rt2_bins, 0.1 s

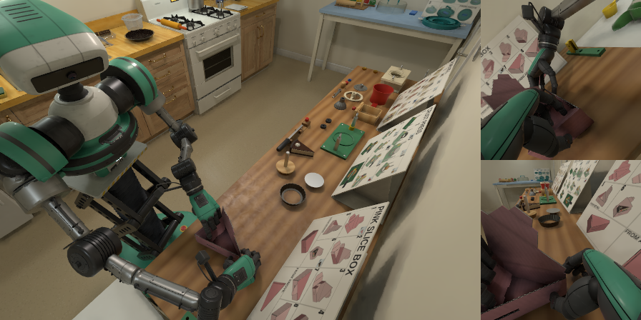R 579 -133 909, -40 48 -78, 72 69 5, 34, tips 17 29 122, 22 66 125, 4 91 125, -13 94 121, -28 95 107. L 455 -83 918, 17 -12 -98, -82 54 -21, 17, tips 15 -27 125, 24 -74 127, 6 -44 74, -10 -40 66, -22 -39 59. Base. Camera 712 -393 1658, -27 64 -72, 93 36 -2

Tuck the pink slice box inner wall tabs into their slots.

0 128 128 128 128 128 128 202 128 128 128 128 128 128 128 128 128 128 128 128 128 128 128 129 127 126 133 136 130 206 128 125 127 128 128 128 128 128 128 128 128 128 128 128 128 128 128 128
